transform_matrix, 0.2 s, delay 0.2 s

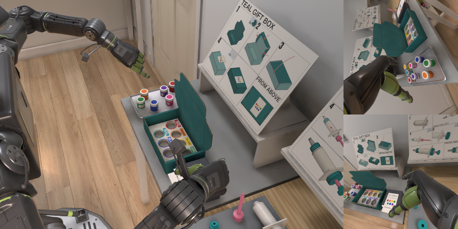R 485 -319 272, 5 74 -67, 100 -8 -1, 72, tips 15 -12 123, 16 106 124, 6 44 74, -10 40 66, -21 39 59. L 498 285 162, 54 20 -82, -35 94 0, 72, tips 15 12 123, 15 -105 124, 6 -44 75, -10 -40 66, -22 -39 60. Base. Camera 227 -794 951, 26 68 -68, 93 -36 -1
right matrix: 0.056 0.997 0.054 0.485 0.665 -0.078 0.743 -0.319 0.745 -0.005 -0.667 0.272; gripper: 0.072; thumb: 0.015 -0.012 0.123; index: 0.016 0.106 0.124; middle: 0.006 0.044 0.074; ring: -0.010 0.040 0.066; little: -0.021 0.039 0.059
left matrix: -0.765 -0.347 0.543 0.498 -0.283 0.938 0.200 0.285 -0.578 0.000 -0.816 0.162; gripper: 0.072; thumb: 0.015 0.012 0.123; index: 0.015 -0.105 0.124; middle: 0.006 -0.044 0.075; ring: -0.010 -0.040 0.066; little: -0.022 -0.039 0.060
base: 0.000 0.000 0.000

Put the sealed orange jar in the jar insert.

right matrix: 0.056 0.997 0.054 0.495 0.665 -0.078 0.743 -0.319 0.745 -0.005 -0.667 0.252; gripper: 0.065; thumb: 0.015 -0.007 0.124; index: 0.016 0.102 0.125
left matrix: -0.764 -0.347 0.544 0.508 -0.283 0.938 0.199 0.286 -0.580 -0.002 -0.815 0.143; gripper: 0.052; thumb: 0.015 0.000 0.125; index: 0.015 -0.088 0.126; ring: -0.010 -0.040 0.067; little: -0.021 -0.039 0.060
